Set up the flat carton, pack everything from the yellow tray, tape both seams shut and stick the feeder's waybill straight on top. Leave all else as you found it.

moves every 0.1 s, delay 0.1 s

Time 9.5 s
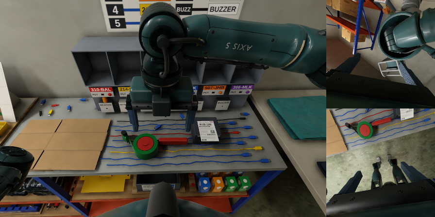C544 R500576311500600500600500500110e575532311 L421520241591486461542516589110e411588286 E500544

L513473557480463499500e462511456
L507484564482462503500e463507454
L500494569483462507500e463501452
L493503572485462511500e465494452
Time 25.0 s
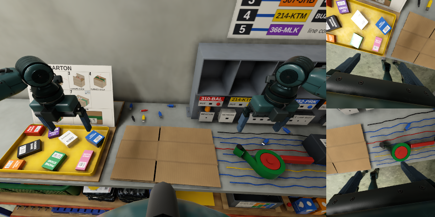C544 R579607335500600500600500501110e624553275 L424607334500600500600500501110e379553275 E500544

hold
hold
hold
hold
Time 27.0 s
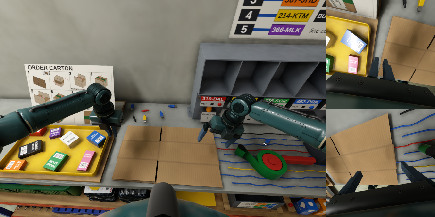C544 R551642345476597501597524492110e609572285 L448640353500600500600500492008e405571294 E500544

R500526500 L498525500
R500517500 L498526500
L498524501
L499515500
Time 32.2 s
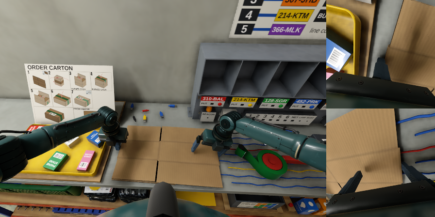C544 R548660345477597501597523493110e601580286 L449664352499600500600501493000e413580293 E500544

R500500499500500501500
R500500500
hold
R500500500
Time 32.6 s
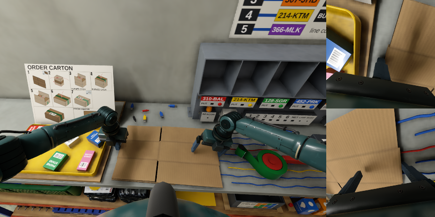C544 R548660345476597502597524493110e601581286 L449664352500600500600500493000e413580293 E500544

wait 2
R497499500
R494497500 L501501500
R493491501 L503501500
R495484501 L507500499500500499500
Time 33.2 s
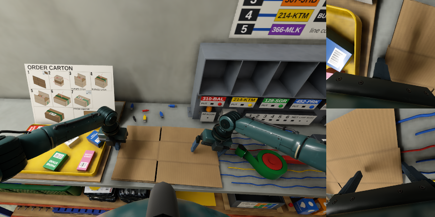C544 R547660345477597502597523493110e601581286 L448664352499600500600501493000e413580293 E500544

R497479501 L511500498
R498476501501499502500 L515500497
R499474501501498502500 L518500496500499497500
R499473500 L522500495500499496500
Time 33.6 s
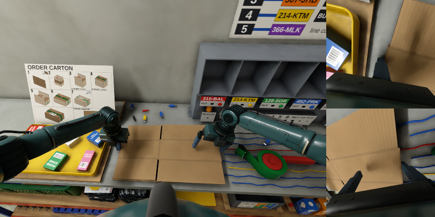C544 R549650345478597502597523493110e605576286 L450664352499600500600501494000e414581293 E500544

R499471500 L525500495499499494500
R500470500500498503500 L529499494499500492500
R500470499 L532499494499500490500
R501470499500498503500 L536499493500499488500
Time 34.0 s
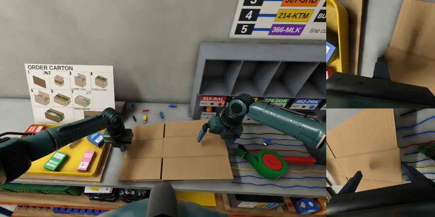C544 R552638345478598502597522495110e609571285 L456664350504600500600496496000e415582293 E500544

R503471499500498503500 L541498492499499483500
R503473499500497503500e509487498 L545498491499499479500
R496475498500497503500e505488501 L547498491499499476500
R487476498499497501500 L548497491499499476500
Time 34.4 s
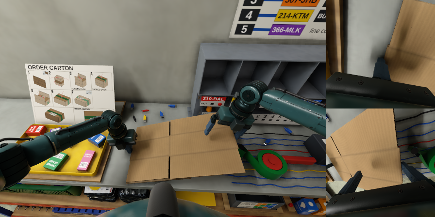C544 R557627345480598502598520496110e613567284 L464664348521598500598479498000e414584291 E500544

R474482499499497500500 L544497491499499477500
R467489499500498499500 L530498493500499481500
R471491500500499496500 L504498497500498486500
R470492500500499495500 L501498497500499487500
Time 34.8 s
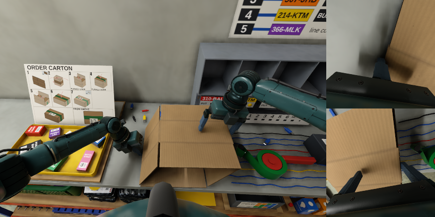C544 R548620344484599501599516499110e610564288 L476663345546589500589454500000e413589286 E500544

R470496501500499495500 L501499499500500488500
R471498501500500495500 L501499500500500489500
R471500500500500495500 L501498500500500490500
R474504499500500495500 L501498501500500491500
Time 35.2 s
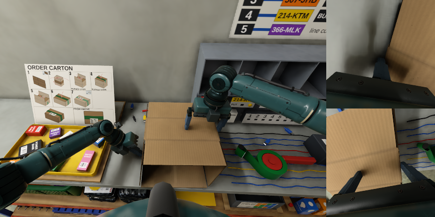C544 R534618345491600501600509500110e598565298 L476663345561579500579439500000e412592282 E500544

R484506499500500495500
hold
hold
hold
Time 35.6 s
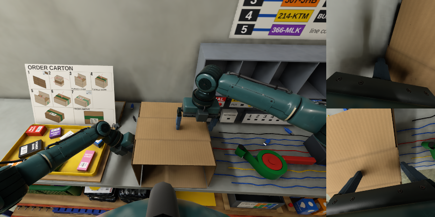C544 R529617345493600501600507500110e594565300 L477663345564577500577436500000e412593282 E500544

R501508499 L491496500500500498500
R497509499 L480490500500500495500e484495495
R489511499e488501506 L469475501500500493500
R481510500 L462463500500500491500
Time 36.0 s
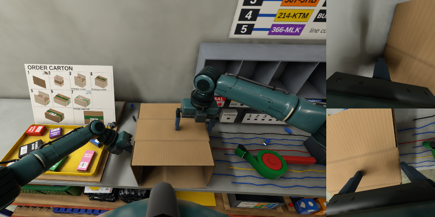C544 R526618345493600501600507500110e592565301 L469658345568573500573432500000e406591280 E500544

R474513500 L462455499500499488500
R470516500 L464454496500498484500
R470519500 L467454494501496477500
R471521500 L469454492502494472500
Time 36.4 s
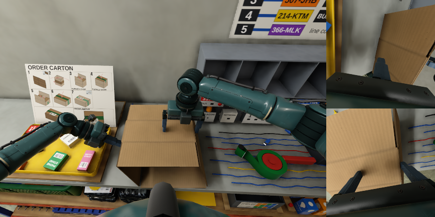C544 R513622345494600501600506500110e581567305 L454638343584555504555416501000e394587271 E500544

R473524500 L470454491503494470500
R476524500 L471456491503495472500
R486517500 L481473494501496482500
L493490497
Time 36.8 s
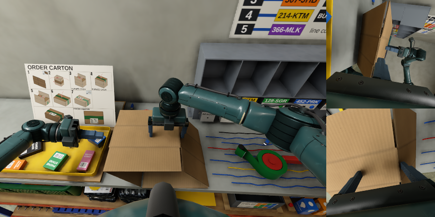C544 R503629344495600500600505500110e572570305 L444621340597523512523403499000e390588263 E500544

L500500499500500498500
R502501501 L501501500
hold
hold
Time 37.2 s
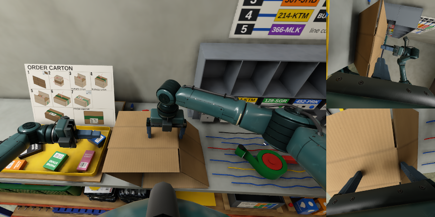C544 R503630344495600500600505500110e570571305 L443621340597520512520402500000e389588261 E500544

hold
hold
L501501500
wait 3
R514490500 L500500500500500500540
R527480500e527488499 L500500500500500500540
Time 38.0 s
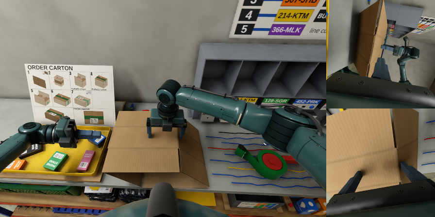C544 R503630345495600500600505500110e570571305 L443621340597520512520402500000e390588261 E500544

R535477500 L500500500500500500540
R537482499 L500500500500500500540
R538486500 L500500500500500500540
R538488500 L503501500500500500532
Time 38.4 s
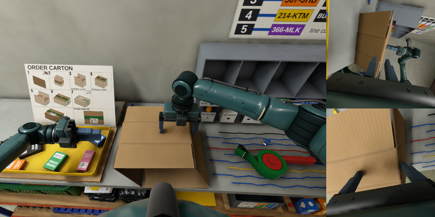C544 R516622344495600501600505500110e583567304 L443621340597520512520402500028e390588261 E500544

R538491500 L517507500500500497500e507506503
R537492499 L533514500500500493500e517515505
R537491500499500502500 L541517500499500490500e524521506
R536487500499500506500 L542516499499500490500e527521506
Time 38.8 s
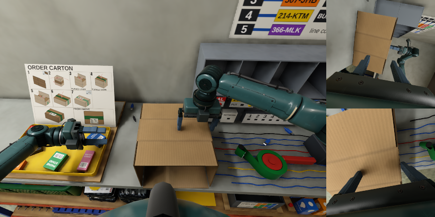C544 R532617344495600501600505500110e596564299 L450624340598515512515401500060e393591262 E500544

R534479500500500515500 L543515499500500491500e528520506
R533470499500500523500 L540513500500500492500
R533465500500500526500 L525509500500500495500
R530466500500500525500 L509503500
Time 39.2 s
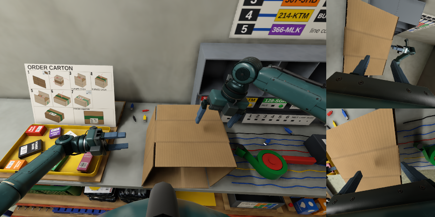C544 R549606344471596500596529500110e615560285 L470631340599500511500400500060e406600265 E500544

R518479500500500516500
R506492500
hold
hold
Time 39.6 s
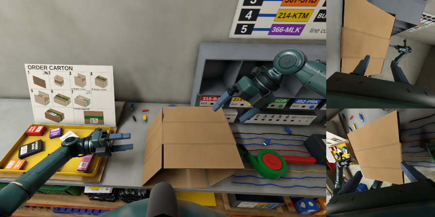C544 R555599344453588501588547500110e619560280 L470631340599500512500400500060e406601265 E500544

R500501500500500500500
hold
hold
L499499500
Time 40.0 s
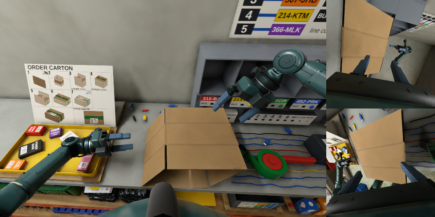C544 R555599345453588501588547500110e619560280 L470631340599500512500400500060e406601265 E500544

hold
hold
hold
R516507497501502508460
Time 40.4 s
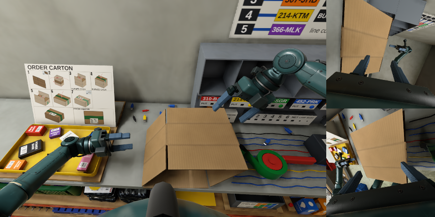C544 R555599344453588501588547500110e619560280 L470631339599500512500400500060e406600265 E500544

R531513494503503516460
R540515492504504520460
R539514493505504520460
R538515494505504520460e513500471
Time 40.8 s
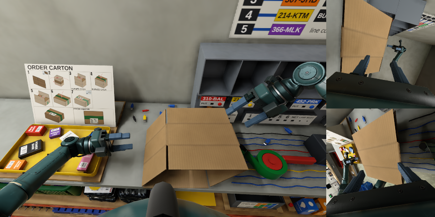C544 R565603343438578505578563499089e625561269 L470631340599500512500400500060e406600265 E500544

R534517494504503520460
R521526496502502519460
R507535498501501519460
R498541500500500520460
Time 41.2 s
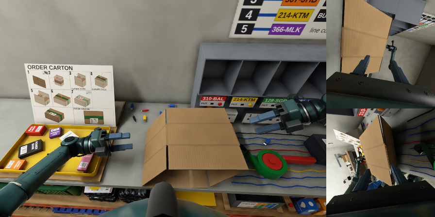C544 R579613340416554512554584500048e627567261 L470630340599500512500400500060e406600265 E500544

R495542500500500519460 L501501500
R492537500500500516465 L508503500
R489530500500500513500 L517505501
R486523500501500509500 L526508501
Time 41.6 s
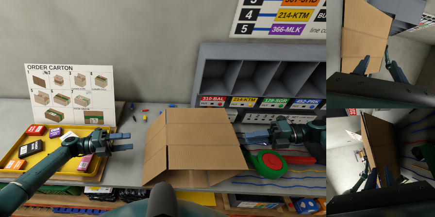C544 R578628340406532512532595500017e619579265 L471631340599500512500400500060e407601265 E500544

R483518501500500506500 L532510501
R480513500500500504500 L531508500
R478509500500500503500 L525505500500499500500
R479504500 L518502500
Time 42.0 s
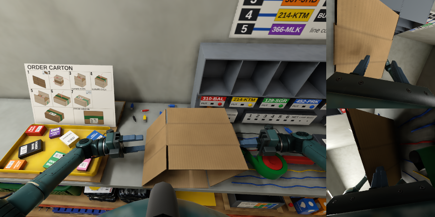C544 R571636340403521512522598500000e611587269 L483635340599500511500400500060e414604267 E500544

R481500500 L512500500
R482496500 L503497500e498497502
R481493500 L495495500
R478491500 L491493500
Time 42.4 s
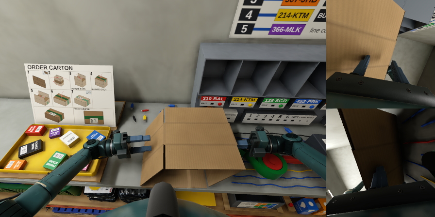C544 R562636340403520513520598500000e610589267 L487635340599500512500400500060e415604267 E500544

R476491500 L490493499
R475493499 L490494499
R475495499 L489495500
R475496499 L489495500
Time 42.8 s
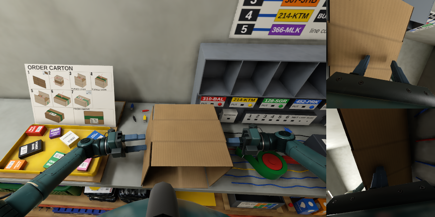C544 R554633340403520513521598500000e611589265 L483633340599501513501400500060e412603266 E500544

R476497500 L490496500
R484498500 L493497500
hold
hold
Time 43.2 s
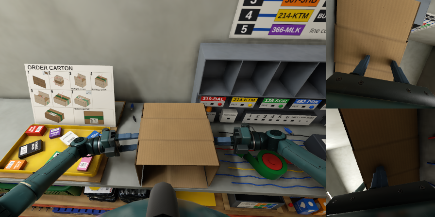C544 R546632340403521513521598500000e610590265 L478632340599501513501400500060e410602266 E500544

hold
R496484500494501501500 L504483500494500499500
R496469501487503502500 L505468501487499499500
R496465502482505503500 L505464502482498499500
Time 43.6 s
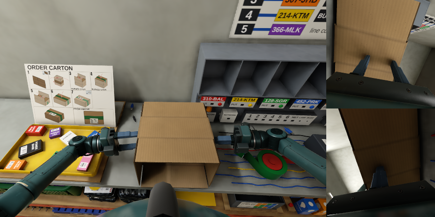C544 R546626340403521513520598491000e613587264 L478626341599501513500400509060e406601264 E500544

R496471503480505503500 L505470502479498500500e480486501
R496475504479504503500 L504475504478499500500
R495477504478504503500 L504478504478499500500
R496481504478504502500 L505480504478498500500
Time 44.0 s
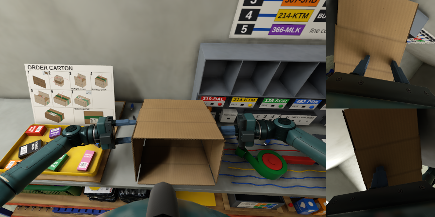C544 R546616342403521513516592465000e617583264 L478616342599506515500407536060e400596265 E500544

R496484504479504502500 L505482503479498500500
R496487503479504502500 L505486503479498500500
R495489504478503502500 L505489504478499500500
R496492504478503502500 L505492504478499500500
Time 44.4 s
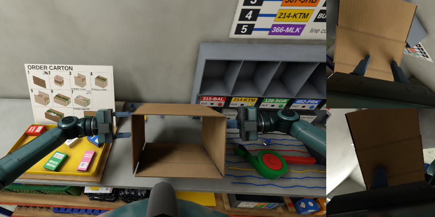C544 R546609344404524512510575434000e619578267 L478609344598512516499425566060e394589268 E500544

R495495504478503502500 L505495504478499500500
R495499503478502502500e497494511 L505498504478499500500e498489512
R495502504478502502500e495497512 L505501504478499500500
R495505504478501501500e491504511 L505505504478499501500
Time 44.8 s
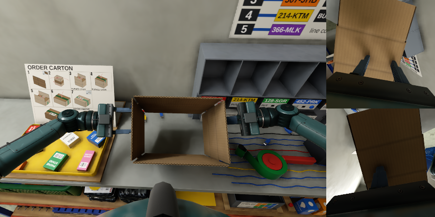C544 R546609346403525509505551414000e618575271 L478609346598517513497449586060e393585273 E500544

R495508504478501501500e489507511 L505508503478499501500
R496511504478501501500 L505511503478499501500
R496514504478501501500 L506514504478499501500
R495518504478500501500 L505518504478500501500
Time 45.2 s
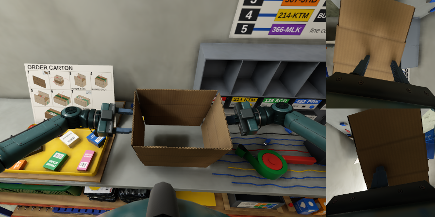C544 R547613347403525502503521402000e614577275 L478613348597522509496478598060e395583277 E500544

R495521504479499501500 L505521503479500500500
R495519503486499500500e481511512 L505519502486500500500
R495516501493500500500e486511505 L505515501493500500500
R495513499 L505512499
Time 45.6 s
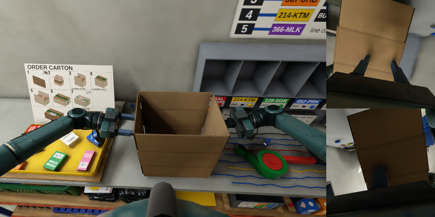C544 R546620349403525497504501400000e608580280 L478621349597524505496499600060e399584280 E500544

R496511499 L506511499
R495507500 L506507499
hold
hold
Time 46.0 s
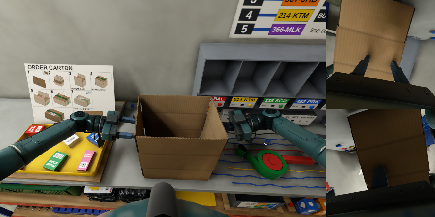C544 R547625348403525497503500400000e605583281 L478625350597524505495500600060e401586281 E500544

R504497499500499500540 L496495498500500500524
R512493498502498499540 L487489495500501499500e491498492
R517485495507492494540 L482473488500502499500e480493486
R515479491512485488540 L484457479500503498500e470485482
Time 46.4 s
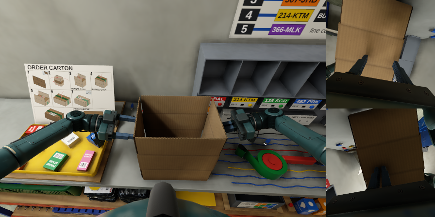C544 R550623348404526495506502400012e606582280 L475622348597524504496500600076e400585279 E500544

R513475489515482485540 L486447474500503498500e466478480
R512474489516481484540 L488449474500503497500e471478481
R512474489516481485540 L493468483
R512474489515481485540 L498488494
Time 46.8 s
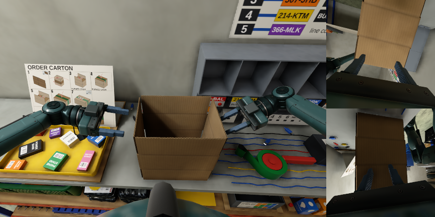C544 R555611343417552478537521410052e613570282 L469600338598521500500500600084e385576270 E500544

R513474490515481484540
R513473491516481484540 L500500500500501500500
R513473491516481485540
R510474492515481485500
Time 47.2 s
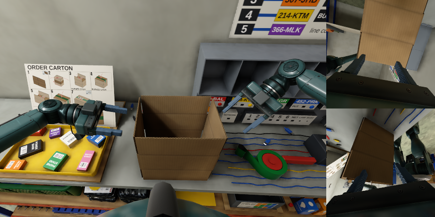C544 R560601339436572473562528427084e617562282 L469600337598521499501500600084e385576270 E500544

R500479493514481485500
R488483493515481485500
R476487493515480485500
R469490494515480484500
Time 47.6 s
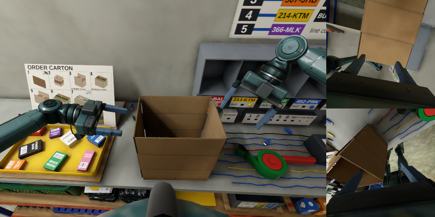C544 R559592336462589477585525454110e618555283 L469600337598521499501500600084e385576270 E500544

R465492495514480484500e481488523
R465491495514481485500
R466490496515481485500
R468490496514482486500
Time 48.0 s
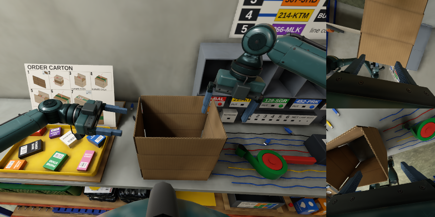C544 R542588333492599493599507488110e607549295 L469600337598521499501500600084e385576270 E500544

R480493498509488492500
R493498499503496497500
hold
hold
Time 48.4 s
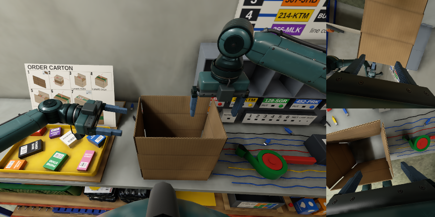C544 R537586333500600501600500499110e602548299 L469600337598521499501500600084e385576270 E500544

R498512499 L504500500
R496524499 L509500500
R495529499 L513500500
R494526500 L514500500
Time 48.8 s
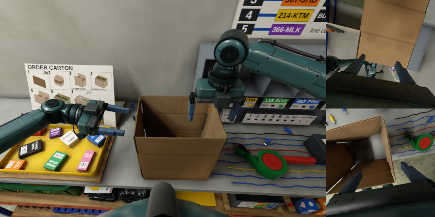C544 R536593333500600500600500498110e603550298 L472600337598521499501500600084e386576271 E500544

R490518500 L515500500
R487510500 L517499500500501501500
R487503501 L516500499500501507500
R488501500 L512500500500500513500
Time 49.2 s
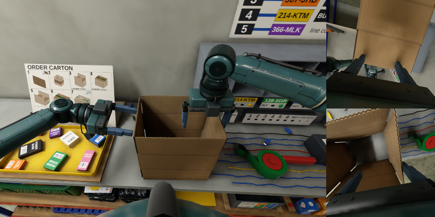C544 R531599333500600500600500498110e599554300 L479600337597525498502500600084e388577274 E500544

R492500500 L506500500500500511500
L502500500
hold
hold
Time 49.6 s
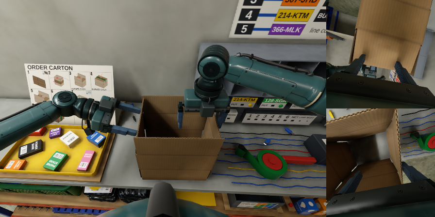C544 R529599333500600500600500498110e597554301 L481600337594534498502500600084e388574276 E500544

R496500500 L508501499500500511500
R492501500 L514503499501500521500
R491502500 L517504500501500526500
R490502500 L517507499501500525500
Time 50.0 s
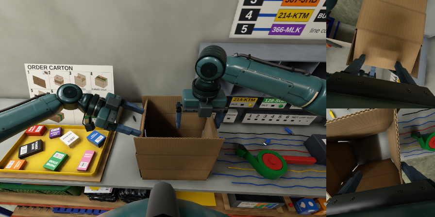C544 R528600333500600500600500498110e596555302 L484601337586551499502500600084e388569280 E500544

R488503500 L517509499501500519500
R487505500 L518512500500500512500e515490519
R486506500 L517516500
R486508500 L516518501
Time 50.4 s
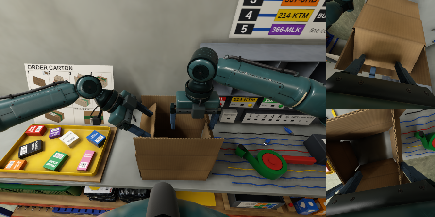C544 R523602333501600500600499498110e591556304 L492605337571571499502500600084e395562290 E500544

R486509500 L513521503500500500500
R487510500 L510521506
R488513500 L507520505
R488515500 L504516503
